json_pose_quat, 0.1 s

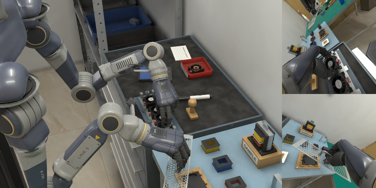R 469 -215 152, 33 -9 -94, 91 -23 34, 0, tips 15 48 121, 21 53 126, 5 48 123, -12 48 121, -28 50 110. L 475 91 47, 0 -2 -100, -17 99 -2, 46, tips 16 -15 124, 24 -76 125, 6 -76 126, -10 -43 56, -22 -42 51. Base. Camera 304 -918 928, 8 79 -60, 99 -14 -6
{"right": {"position": [0.469, -0.215, 0.152], "rotation": [0.138, 0.778, 0.605, 0.104], "gripper": 0.000, "thumb": [0.015, 0.048, 0.121], "index": [0.021, 0.053, 0.126], "middle": [0.005, 0.048, 0.123], "ring": [-0.012, 0.048, 0.121], "little": [-0.028, 0.050, 0.110]}, "left": {"position": [0.475, 0.091, 0.047], "rotation": [0.000, 0.083, -0.996, 0.010], "gripper": 0.046, "thumb": [0.016, -0.015, 0.124], "index": [0.024, -0.076, 0.125], "middle": [0.006, -0.076, 0.126], "ring": [-0.010, -0.043, 0.056], "little": [-0.022, -0.042, 0.051]}, "base": [0.000, 0.000, 0.000]}

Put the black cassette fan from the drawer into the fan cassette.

{"right": {"position": [0.468, -0.215, 0.152], "thumb": [0.021, 0.079, 0.102], "index": [0.019, 0.028, 0.112], "middle": [0.005, 0.041, 0.119], "ring": [-0.012, 0.046, 0.121]}, "left": {"position": [0.475, 0.092, 0.047], "gripper": 0.031, "thumb": [0.016, -0.026, 0.123], "index": [0.023, -0.071, 0.125], "middle": [0.006, -0.071, 0.124], "ring": [-0.010, -0.042, 0.057], "little": [-0.021, -0.041, 0.052]}}
